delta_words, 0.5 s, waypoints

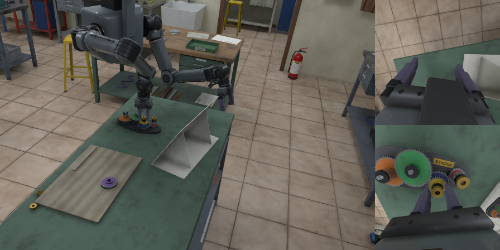R -175 942 1527, 1 100 0, 100 -1 -7, 36. L 311 880 1623, 27 94 -21, -61 0 -79, 94. Base. Camera 1031, 4 54 84, 100 -8 0

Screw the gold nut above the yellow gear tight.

R right 0 ccw 55 close 36 L up 1
